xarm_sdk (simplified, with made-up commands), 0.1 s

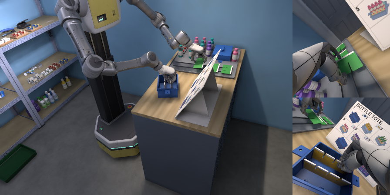R 578 67 902, 2 10 -100, 82 57 7, 0, tips 17 43 133, 19 56 135, 7 49 67, -12 46 60. L 593 410 892, 12 12 -98, -94 -31 -16, 35, tips 14 -16 127, 18 -87 128, 7 -48 71, -11 -44 63. Base. Camera 1274 -843 1700, -57 54 -62, 75 66 -11
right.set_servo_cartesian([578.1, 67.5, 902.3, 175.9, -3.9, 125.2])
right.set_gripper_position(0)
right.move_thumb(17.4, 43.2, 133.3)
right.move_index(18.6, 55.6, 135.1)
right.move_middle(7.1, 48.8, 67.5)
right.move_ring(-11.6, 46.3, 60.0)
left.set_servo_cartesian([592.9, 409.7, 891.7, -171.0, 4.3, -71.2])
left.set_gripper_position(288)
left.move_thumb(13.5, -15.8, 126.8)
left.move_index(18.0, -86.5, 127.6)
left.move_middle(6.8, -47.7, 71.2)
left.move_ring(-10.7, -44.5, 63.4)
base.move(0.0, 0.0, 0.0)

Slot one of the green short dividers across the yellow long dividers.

right.set_servo_cartesian([577.9, 67.8, 889.2, 175.7, -3.9, 125.2])
right.move_thumb(21.4, 66.2, 123.3)
right.move_index(22.5, 32.5, 124.1)
right.move_middle(7.1, 48.5, 67.7)
right.move_ring(-11.1, 46.1, 60.2)
left.set_servo_cartesian([593.1, 383.1, 914.8, -164.9, 6.4, -69.6])
left.set_gripper_position(165)
left.move_thumb(16.5, -44.3, 118.0)
left.move_index(20.3, -58.3, 119.1)
left.move_middle(6.8, -47.7, 68.2)
left.move_ring(-10.6, -44.9, 61.4)
base.move(0.0, 0.1, 0.0)
